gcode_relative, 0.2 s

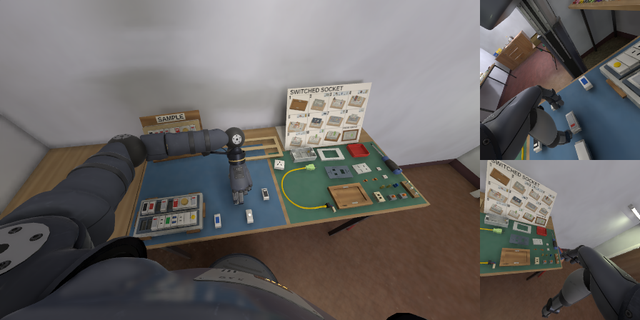R 360 -471 351, 0 0 -100, 97 -25 0, 96, tips 15 -12 123, 21 106 124, 4 106 125, -13 107 122, -28 104 102. L 389 93 75, 0 0 -100, 91 41 0, 53, tips 15 -13 124, 24 -80 126, 6 -81 125, -10 -40 66, -22 -39 59. Base. Camera 122 16 656, 59 14 -80, 23 -97 0

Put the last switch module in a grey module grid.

T2 G91 G1 X0.2 Y0.4 Z-1.8 A0.0 B0.0 C0.0 S52.5
